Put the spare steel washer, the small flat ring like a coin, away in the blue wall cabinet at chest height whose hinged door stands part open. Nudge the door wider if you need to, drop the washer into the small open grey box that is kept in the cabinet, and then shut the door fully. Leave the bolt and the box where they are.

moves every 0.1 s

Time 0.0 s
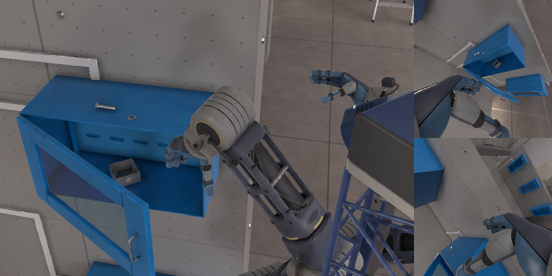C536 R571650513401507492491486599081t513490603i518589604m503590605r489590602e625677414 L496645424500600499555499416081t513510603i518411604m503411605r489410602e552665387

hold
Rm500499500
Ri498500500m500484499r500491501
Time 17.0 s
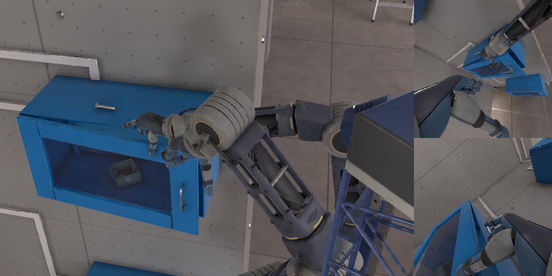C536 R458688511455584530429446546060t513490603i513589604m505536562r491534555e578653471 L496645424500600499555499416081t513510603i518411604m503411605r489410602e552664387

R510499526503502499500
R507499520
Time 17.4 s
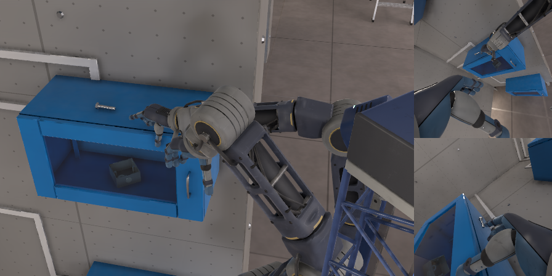C536 R460688520455583533430445544061t513490603i513589604m505536562r491534555e578653472 L496645424500600499555499416081t513510603i518411604m503411605r489410602e552664387

R502499503
hold
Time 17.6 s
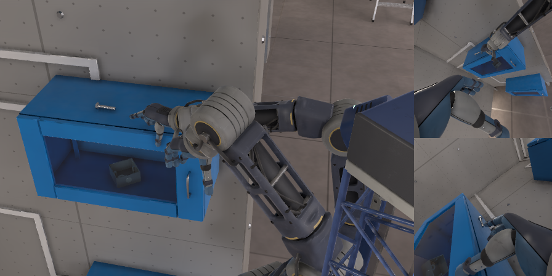C536 R460688520455583533430445544061t514489603i513589604m505536562r491534555e578653473 L496645424500600499555499416081t513510603i518411604m503411605r489410602e552664387

Rt498500500
hold
Rt497500500
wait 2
Rt497501500
hold
Rt496501500
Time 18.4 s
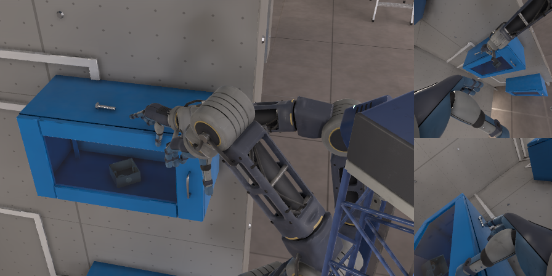C536 R460688520455583533430445545061t513489603i513589604m505536562r491534555e578653473 L496645424500600499555499416081t513510603i518411604m503411605r489410602e552664387

hold
R500499498
R498497488
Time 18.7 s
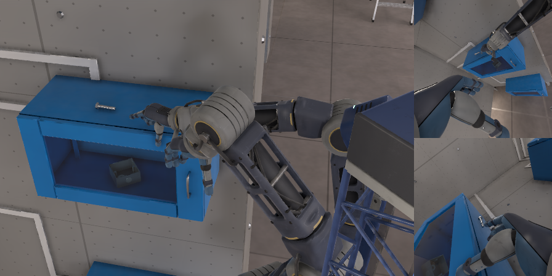C536 R460688520455583533430445545061t513489603i513589604m505536562r491534555e578653473 L496645424500600499555499416081t513510603i518411604m503411605r489410602e552664387

R495495475
R493489463t501500500
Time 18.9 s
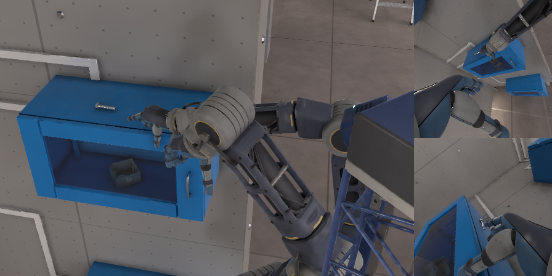C536 R459687515455583533430445544060t510490603i513589604m505536562r491534555e578653472 L496645424500600499555499416081t513510603i518411604m503411605r489410602e552664387

R491484458
R491480458t502499500
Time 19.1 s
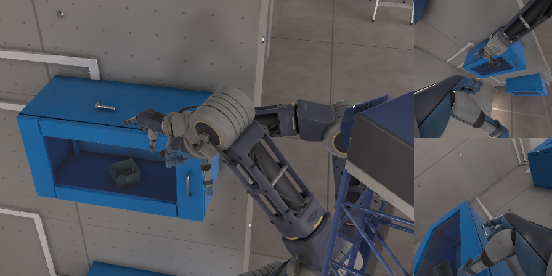C536 R457684506455583533430445544060t511490603i513589604m505536562r491534555e578653471 L496645424500600499555499416081t513510603i518411604m503411605r489410602e552664387

R492478462
R495480470t501500500
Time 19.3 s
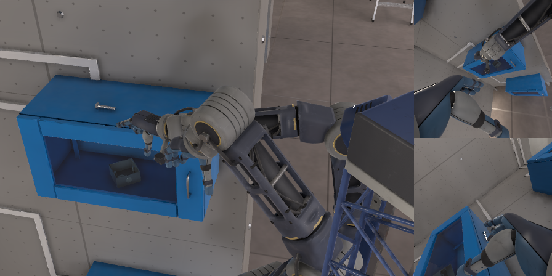C536 R455679498455583533430445544061t512489603i513589604m505536562r491534555e577653469 L496645424500600499555499416081t513510603i518411604m503411605r489410602e552664387

R497486479
R498492489
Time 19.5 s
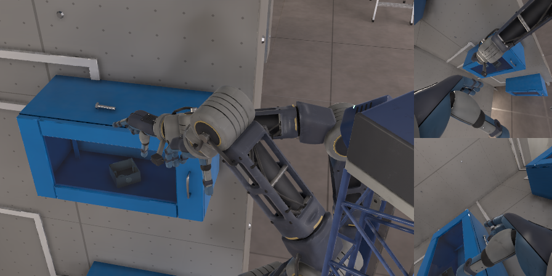C536 R454676493456583533430445544061t513490603i513589604m505536562r491534555e576653469 L496645424500600499555499416081t513510603i518411604m503411605r489410602e552664387

R500497496
hold
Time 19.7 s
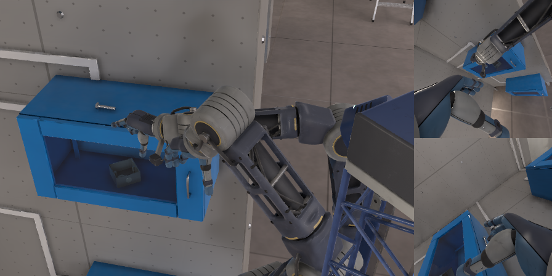C536 R454675492456583533429445544061t513490603i513589604m505536562r491534555e576653469 L496645424500600499555499416081t513510603i518411604m503411605r489410602e552664387

hold
R501499499
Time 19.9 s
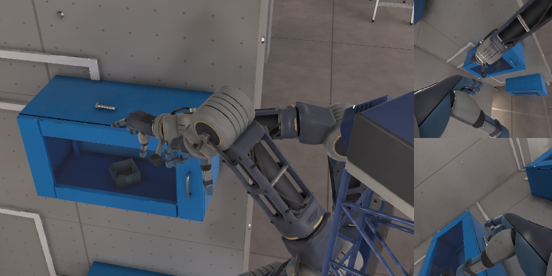C536 R454675492455583533429445544061t513490603i513589604m505536562r491534555e576653469 L496645424500600499555499416081t513510603i518411604m503411605r489410602e552664387

hold
hold
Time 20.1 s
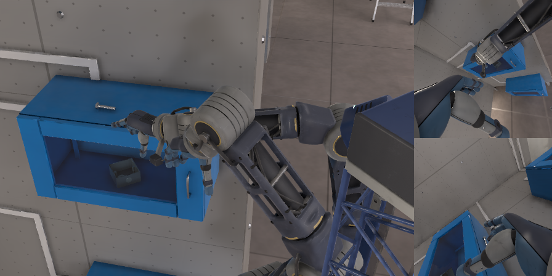C536 R454675492455583533430445544061t513490603i513589604m505536562r491534555e576653469 L496645424500600499555499416081t513510603i518411604m503411605r489410602e552664387

hold
hold
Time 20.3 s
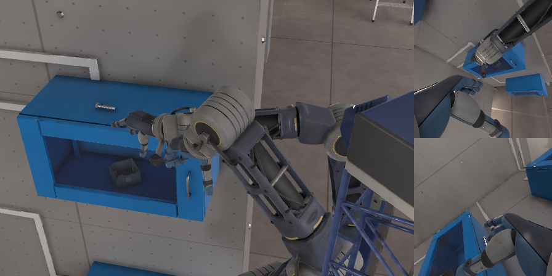C536 R454675492455583533430445544061t513490603i513589604m505536562r491534555e576653469 L496645424500600499555499416081t513510603i518411604m503411605r489410602e552664387

done
